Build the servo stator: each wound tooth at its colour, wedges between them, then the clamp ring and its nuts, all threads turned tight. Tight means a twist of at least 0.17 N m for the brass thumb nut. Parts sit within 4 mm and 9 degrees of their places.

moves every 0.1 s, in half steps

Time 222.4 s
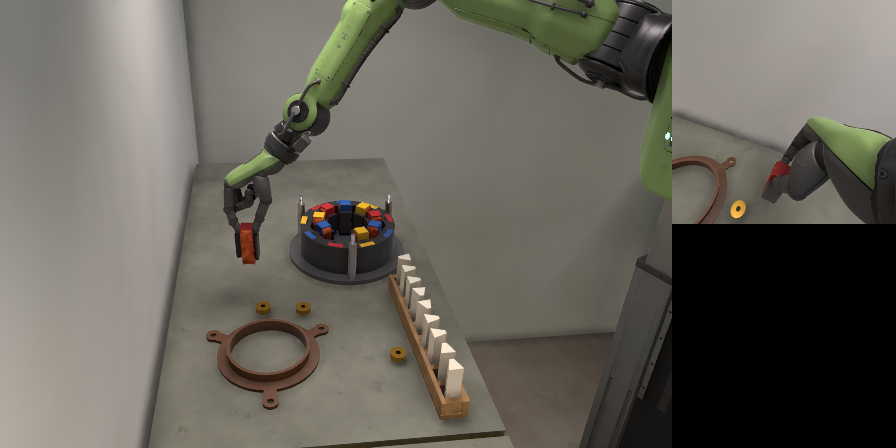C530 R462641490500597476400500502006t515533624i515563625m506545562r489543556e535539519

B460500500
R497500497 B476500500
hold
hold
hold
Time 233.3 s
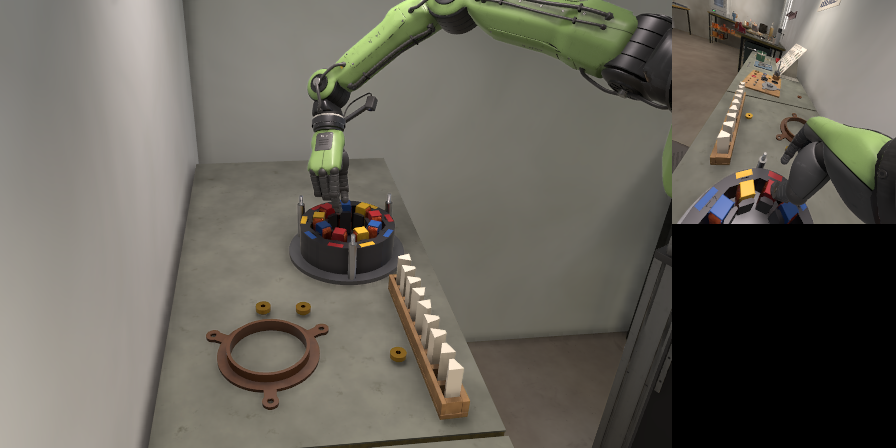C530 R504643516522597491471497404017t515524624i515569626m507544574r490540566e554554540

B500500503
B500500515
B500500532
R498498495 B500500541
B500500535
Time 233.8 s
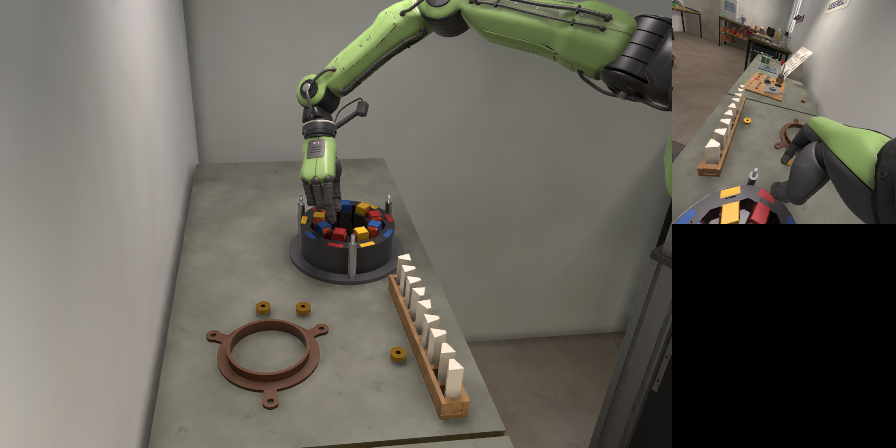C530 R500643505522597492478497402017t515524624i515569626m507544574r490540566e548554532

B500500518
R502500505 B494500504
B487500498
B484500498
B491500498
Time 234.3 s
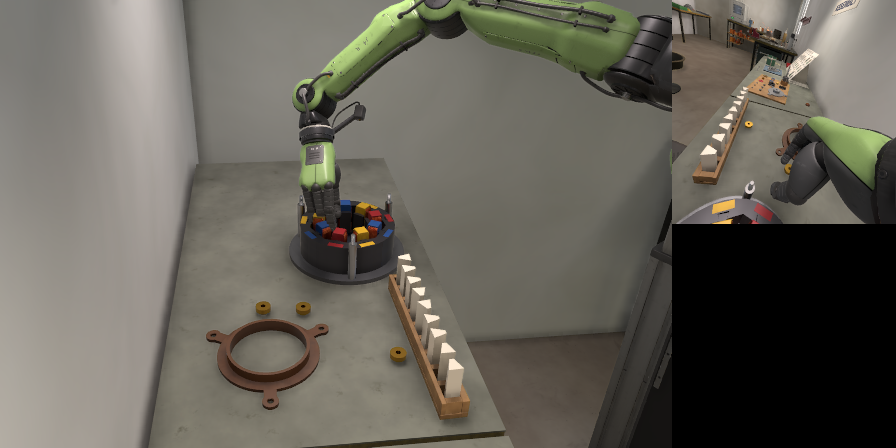C530 R502643503523597493481497402017t515524624i515569626m507544574r490540566e549554531

B498500489
B501500472
R494504498 B500500455
R504500508 B500500443
B500500440
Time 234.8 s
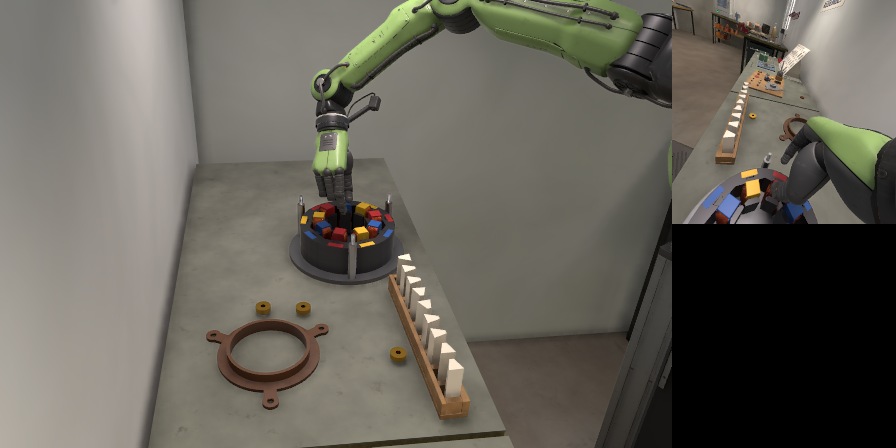C530 R508643521522597491470498405017t515524624i515569626m507544574r490540566e558554544

B500500446
B500500460
B500500479
R498500495
hold
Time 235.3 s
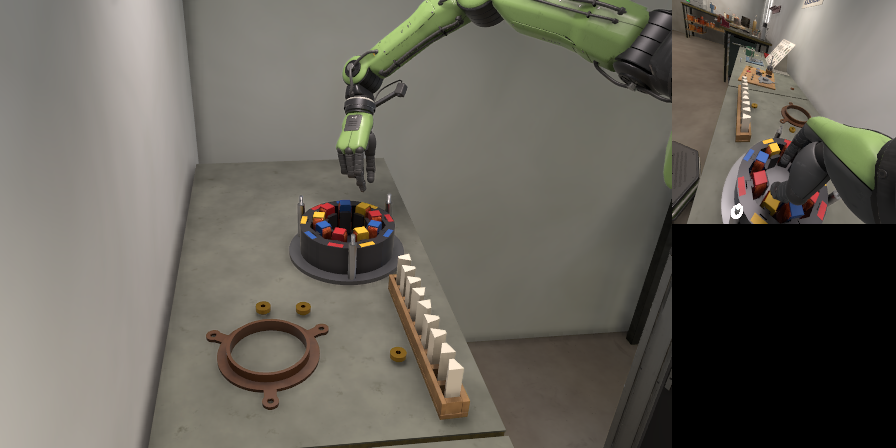C530 R518643539520597488458497409017t515524624i515569626m507544574r490540566e570554556

hold
hold
hold
R501502496
R504512478499506497500t500498500i500502500
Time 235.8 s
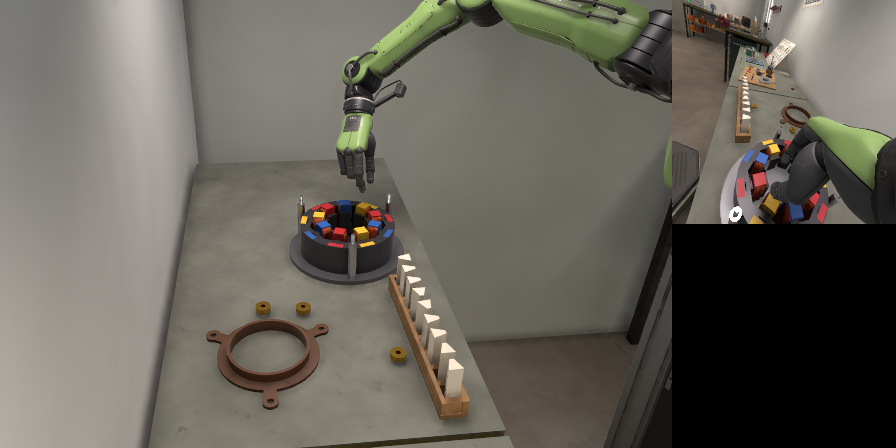C530 R518643538520597488458497409017t515524624i515569626m507544574r490540566e570554555

R507524453497514497500
R512530428498522495500
R514530411496528492500
R514522403496532492500
R514512403496534492500
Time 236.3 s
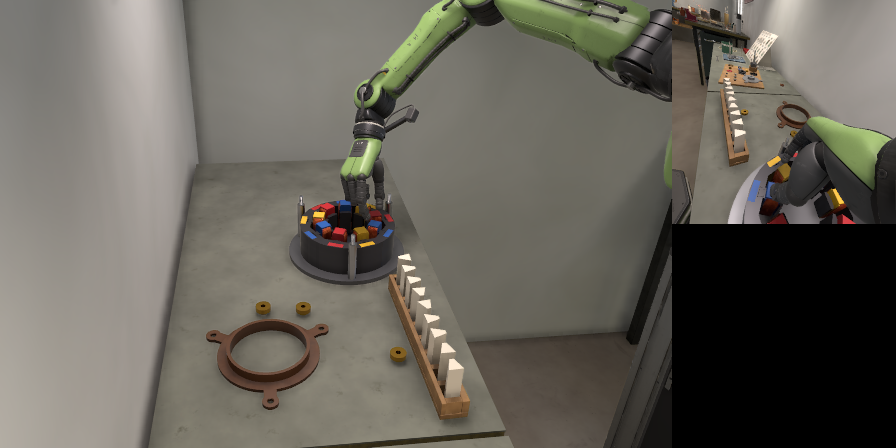C530 R520649521523596482443498418020t515523624i515571626m507544574r490540566e571553556

R511506412498534493500
R508502422500536496500
R508500433501536498500
R508500443504536501500
R511500453506536502500
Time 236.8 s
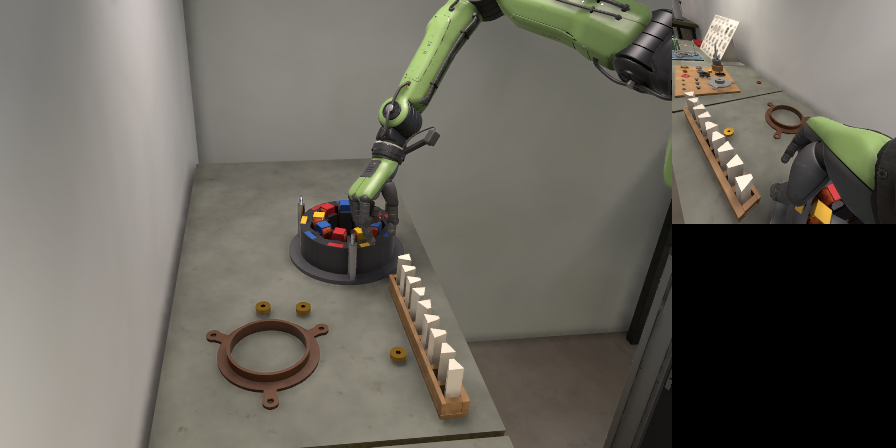C530 R523651499519595475418502443020t515523624i515571626m507544574r490540566e570551555

R516498457507536505500
R523496460507534505500
R531490462508534503500
R537486464505532504500
R540480466503530503500
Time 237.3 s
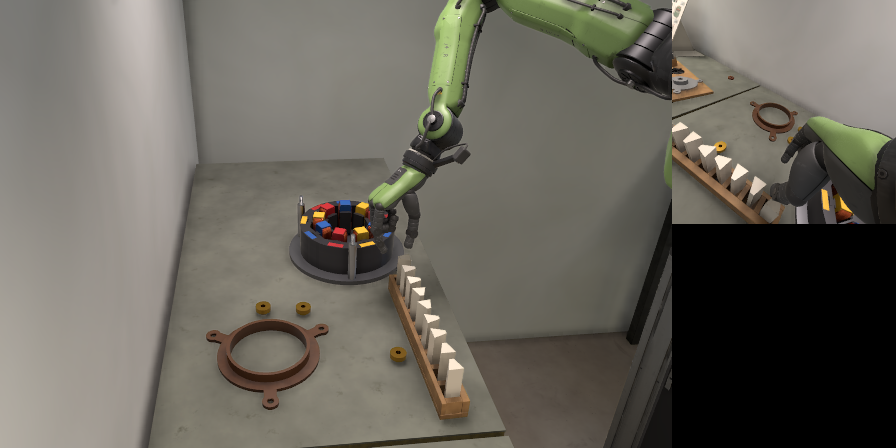C530 R530649488508597476404501472020t515523624i515571626m507544574r490540566e567547551

R535482475503524503500
R525486486501516503500
R513494494
hold
hold
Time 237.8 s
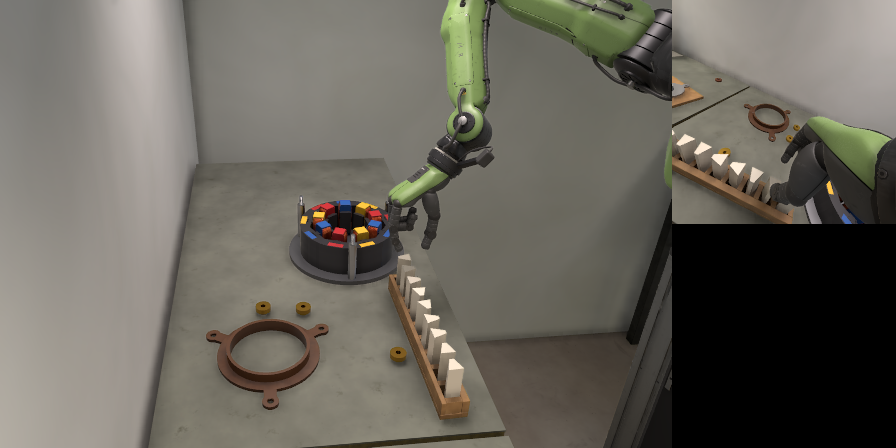C530 R535646484504597476401500485020t515523624i515571626m507544574r490540566e564544548

hold
hold
hold
R500510500e499510497
R500524500e499524497
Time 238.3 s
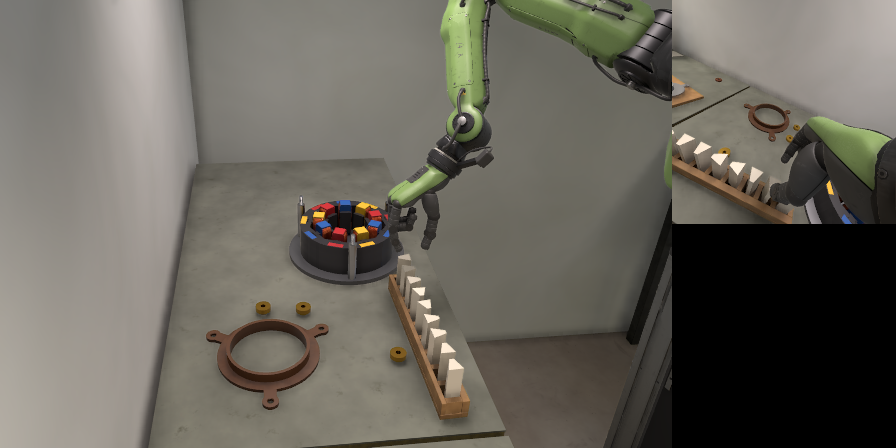C530 R535646484504597476401500484020t515523624i515571626m507544574r490540566e564545548

R500532500e499532497
R499526497e499526497
hold
hold
R502498501
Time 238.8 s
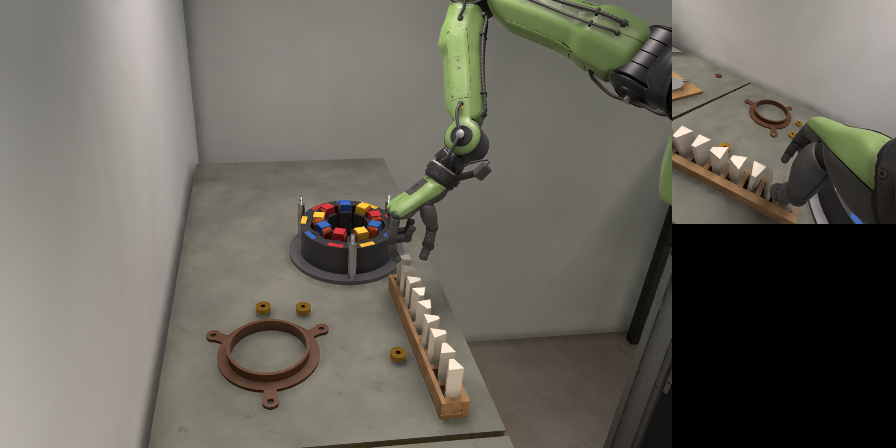C530 R535652484504597476401500484020t515523624i515571626m507544574r490540566e564550547

hold
hold
R499502502
hold
R501502503
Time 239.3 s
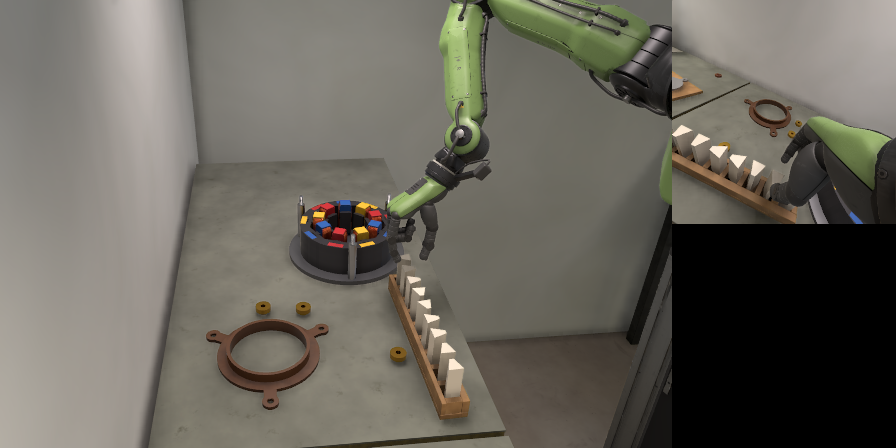C530 R535652484504597476401500485020t515523624i515571626m507544574r490540566e564550548

R502502501500498500500
R500500500
hold
R500500500
R500510500e499510497
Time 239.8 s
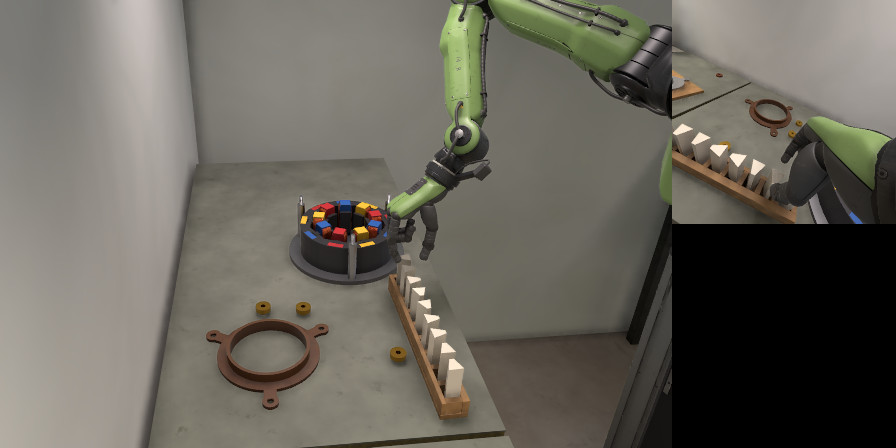C530 R535652484504597476401500484020t515523624i515571626m507544574r490540566e565551549

R500524500e497524497
R501536498e497534497
R501534498e499532497
R501520498e499518497
hold
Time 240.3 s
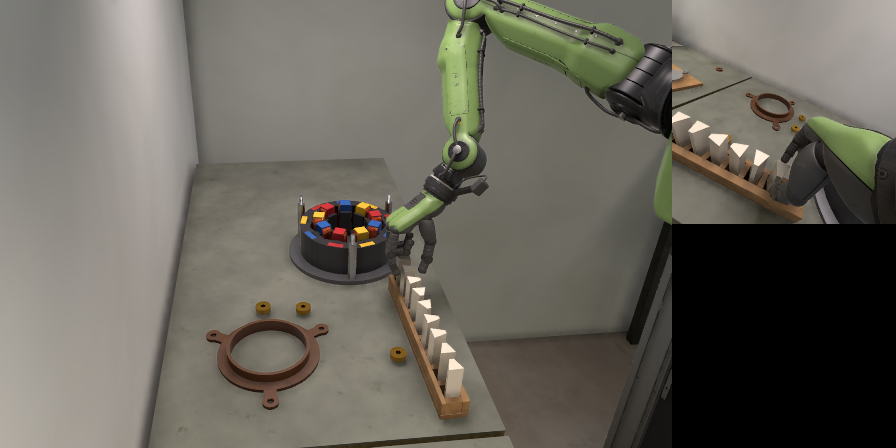C530 R535659484504597476401500484020t515523624i515571626m507544574r490540566e564558548

hold
hold
hold
Rt501502500i500497500
Rt500506500i500493500
hold
